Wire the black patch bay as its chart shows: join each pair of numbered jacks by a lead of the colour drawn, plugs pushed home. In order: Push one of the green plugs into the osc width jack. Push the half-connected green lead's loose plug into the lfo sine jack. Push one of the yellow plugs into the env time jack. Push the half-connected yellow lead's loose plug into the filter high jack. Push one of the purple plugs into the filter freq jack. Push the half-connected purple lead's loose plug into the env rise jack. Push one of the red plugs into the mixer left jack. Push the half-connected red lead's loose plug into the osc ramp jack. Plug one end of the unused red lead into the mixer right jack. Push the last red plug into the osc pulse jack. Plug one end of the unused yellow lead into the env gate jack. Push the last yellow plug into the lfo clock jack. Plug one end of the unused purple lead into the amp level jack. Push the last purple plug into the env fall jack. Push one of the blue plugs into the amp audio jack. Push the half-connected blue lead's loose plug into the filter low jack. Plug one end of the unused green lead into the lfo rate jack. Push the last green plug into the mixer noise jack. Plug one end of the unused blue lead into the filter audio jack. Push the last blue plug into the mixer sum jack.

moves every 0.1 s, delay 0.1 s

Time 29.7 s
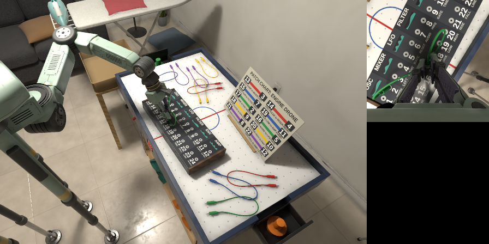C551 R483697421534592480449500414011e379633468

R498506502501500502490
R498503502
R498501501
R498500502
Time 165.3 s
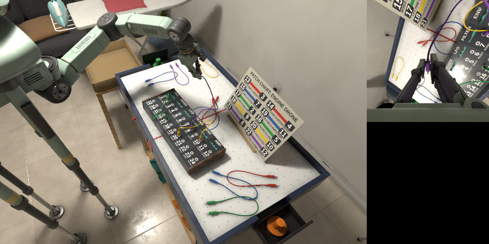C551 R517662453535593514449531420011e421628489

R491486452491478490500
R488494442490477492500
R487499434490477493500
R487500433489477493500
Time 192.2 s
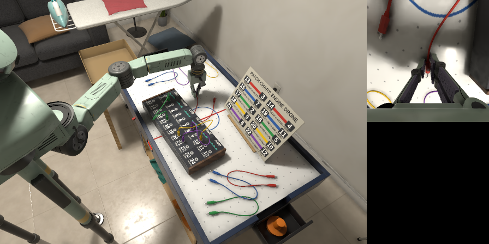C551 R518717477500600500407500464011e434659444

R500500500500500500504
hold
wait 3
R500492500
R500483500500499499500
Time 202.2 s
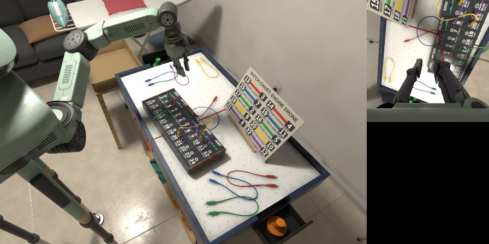C551 R504656451522598498424516437025e402624444

R552503513509550508500
R549507513507547508500
R546513514506544507500
R539526513505537506500
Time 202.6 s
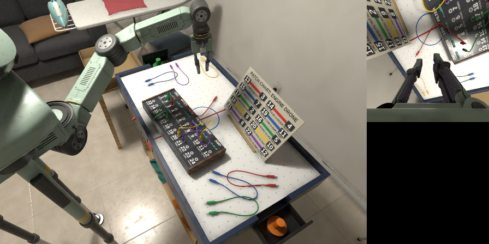C551 R525657456509600498400509502025e432625439

R531540514504530505500
R524555514503521503500
R518565513502515502500
R515569512501512501500
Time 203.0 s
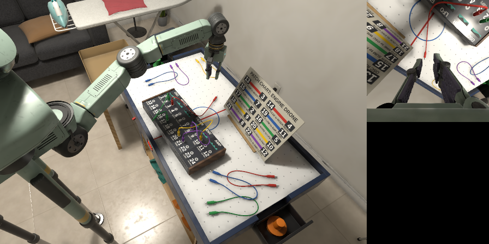C551 R537674461502600499408502540025e452632431

R514566512501509501500
R511554510501506501500
R509543507501505501500
R505528505
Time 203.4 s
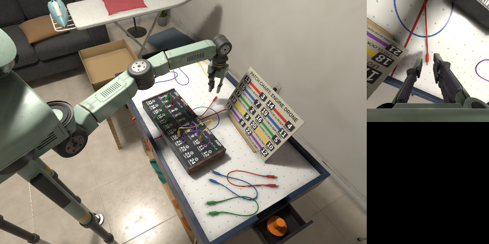C551 R542699465499600499414500551025e460645428

R503517503
R502507502
hold
hold
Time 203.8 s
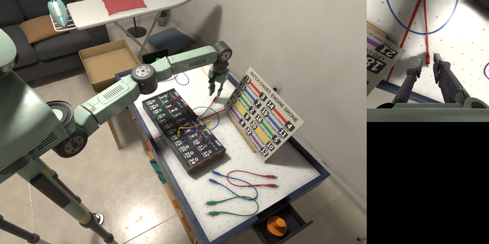C551 R543705466499600500415500553025e463649426

hold
R499507500
R499515500500500499500
R499522500
R500523499
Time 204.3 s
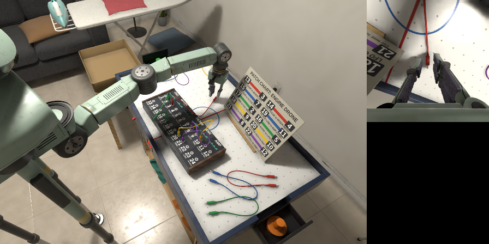C551 R543708466500600500415500552025e462650427

R500519499
R500514500
R500507501
hold
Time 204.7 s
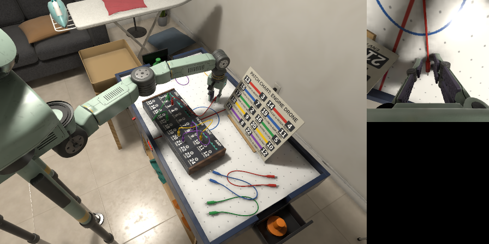C551 R543716466500600500415500553025e461654428

hold
R500500500500500500482
hold
hold
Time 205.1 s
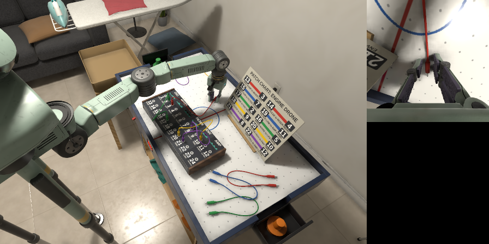C551 R543716466500600500415500553023e461654428

hold
hold
hold
hold
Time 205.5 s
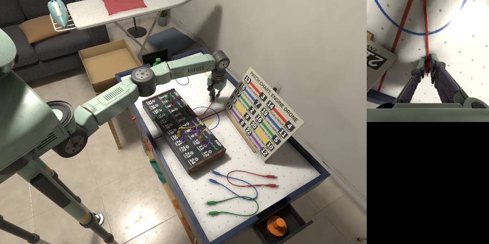C551 R543716466500600500415500553011e461654428

R500500500500500500497
R500500500500500500497
R500500500500500500497
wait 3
R500492500500499500497
R500482499500498499497
R498467498500495497497
R496456497500490495497
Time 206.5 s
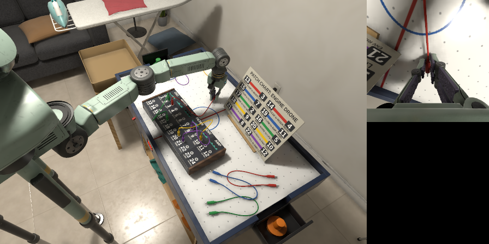C551 R543713466501600500414501551010e460653428

R493444495499483491497
R490436492497477488497
R486432491494470485497
R485433489492467483500
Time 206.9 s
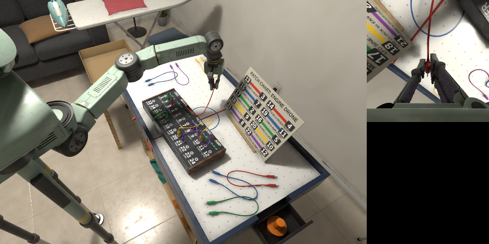C551 R539687463515599500405515526010e447643437

R482437489490466483500
R479444490488468484500
R470457491486468485500
R460470492485469487500
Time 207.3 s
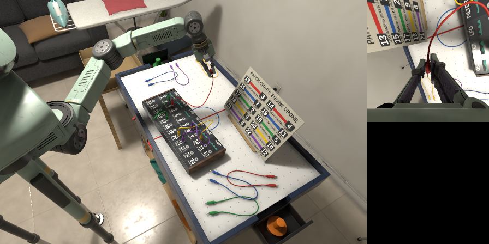C551 R531663459538592500410537477010e425634444

R447484493483469489500
R438493494481470490500e423518506
R433499494480470490500e420523499
R431501495479470491500
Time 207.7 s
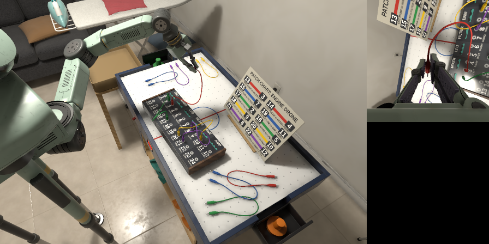C551 R512656456552586500433540438010e396636447

R429502494477471491500
R430503494477472490500
R439511496478476490500
R452522497481480491500
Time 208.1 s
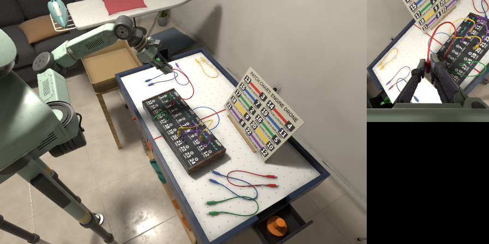C551 R480657453565576500476521405010e363646440

R469538498485486491500
R481551499489490490500
R493559500493494490500
R500558500496497492500
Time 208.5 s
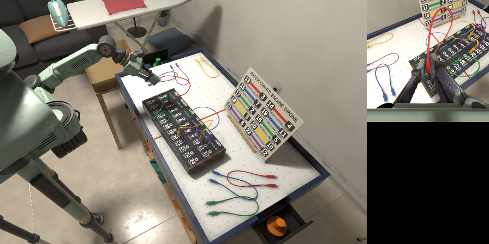C551 R468674452575566499496503400010e344666428

R503538499498499495500
R501514500
hold
hold
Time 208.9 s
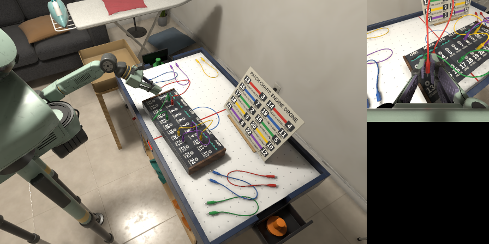C551 R469687452579561499498501400010e342682421

hold
hold
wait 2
Re494485500
Re489470500
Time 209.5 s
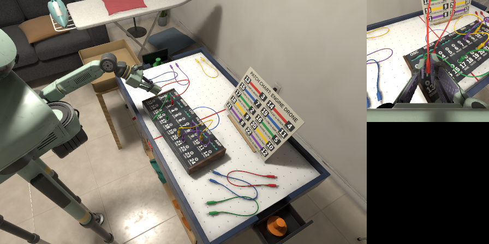C551 R469687452579561499498501400010e342681422

Re488461500
Re491462500
Re492461499
Re493461498
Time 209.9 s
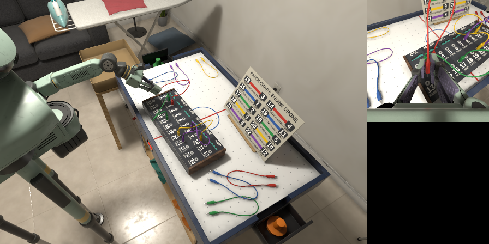C551 R469687452579561499498501400010e338668422

Re496467499
hold
hold
hold
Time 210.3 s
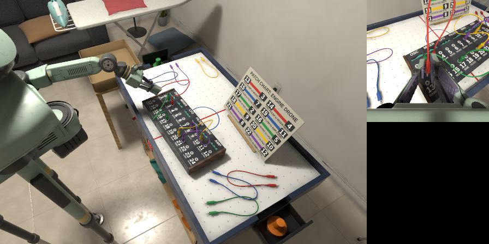C551 R469687452579561499498501400010e336655421

R501514501499499499500
R502527501499499498500
R502526500
R501515500
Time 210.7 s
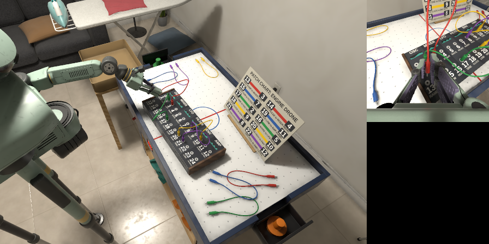C551 R469692452580560499499500400010e336659421

R500506500
hold
R500500500
hold
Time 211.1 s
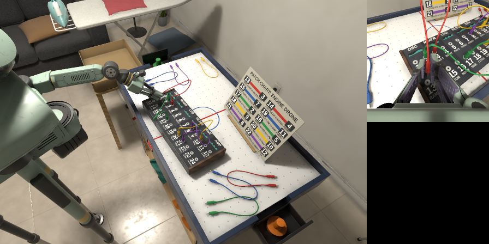C551 R470696452580560499499500400010e336661421

hold
hold
hold
R500505500
R499508500
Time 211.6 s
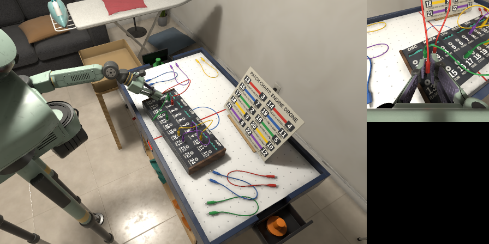C551 R470696452580560499499500400010e336661421

R494506501
R489502501
R491503500
R496505499
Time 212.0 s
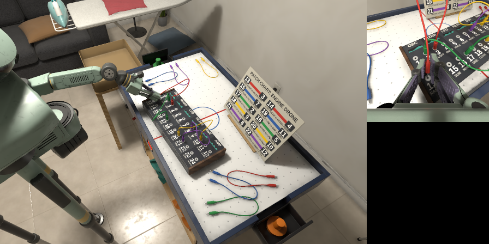C551 R467698453580559499499500400010e334663419

R497506500
R496505500
R495505501500500507500
R495505500500500513500
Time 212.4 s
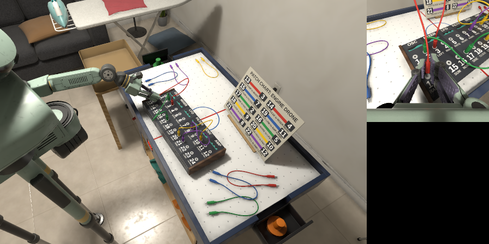C551 R466699452581559499499501400011e333664418

R494504501500500517500
R494503501499500518500
R493502501499500518500
R493502501500500518500
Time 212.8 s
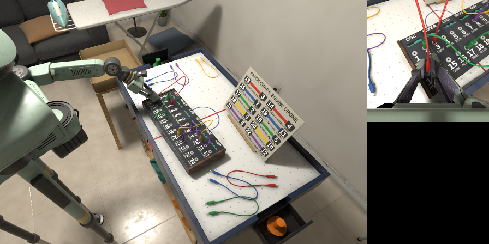C551 R466699452567574499498500400011e338651423

R495503500501500518500
R496502500501500517500
R496502500500500517500
R496502500500499516500
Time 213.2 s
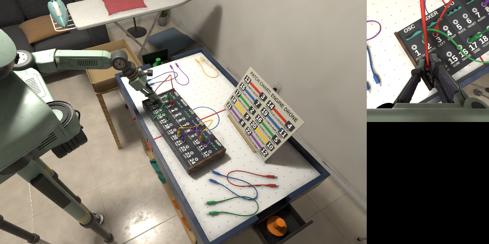C551 R464699452549587499498500400011e347636428

R497502500500499511500
R497501500500500505500
R497501500
R497501500500500502500
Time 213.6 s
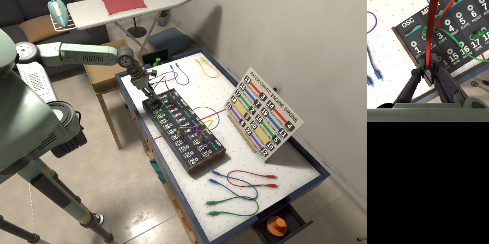C551 R464699453539592499498500400011e353629431

hold
R498502500500500502490
R498503500
R499505500
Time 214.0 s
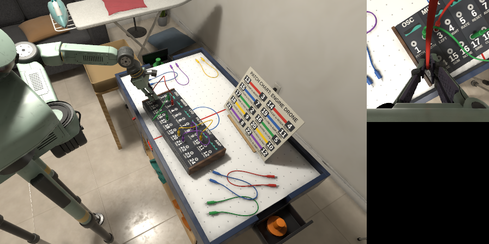C551 R464699453538592499498500400011e354629431

R499508500
R499510500
R499510500
R499513500
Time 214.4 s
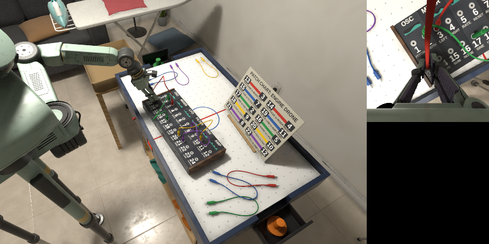C551 R464700453538592499498500400010e354629432

R499515500
R499514500
R499514500
hold
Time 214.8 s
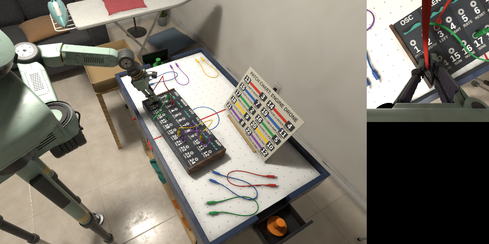C551 R464701453539592500498500400010e354630432

hold
R499507500
R499502500500500501510
R499501500
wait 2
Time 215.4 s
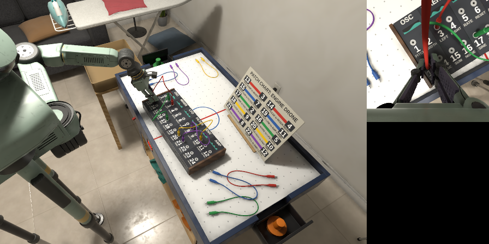C551 R464702453538592499498500400015e354630432

hold
hold
R499496500
R497492500
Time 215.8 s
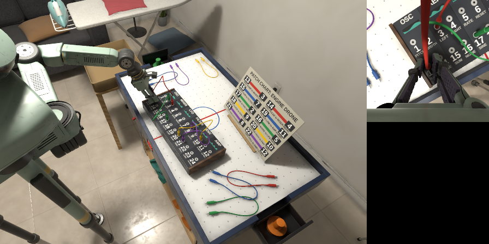C551 R464701453538593499498500400021e354630432

R495486500
R494479500500500501500
R494468500
R495458500500500502500e497495496
